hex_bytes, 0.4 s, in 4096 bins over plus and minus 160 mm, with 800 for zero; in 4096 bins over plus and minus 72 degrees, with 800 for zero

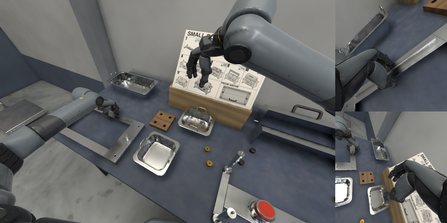R 100 241 394, -1 100 1, -37 -1 93, 44, tips 17 17 123, 26 77 125, 6 77 125, -13 40 67. L -336 585 544, -6 100 -8, -44 -10 -89, 39, tips 17 -20 124, 26 -75 125, 6 -75 125, -15 -73 121. Base. Camera 604, 0 71 70, 100 0 0

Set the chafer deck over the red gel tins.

80C8017F98008008008BE8008008008008008008008008008008008007F78088058008017F3A708017BD8018008008008008008008017E2801800800800
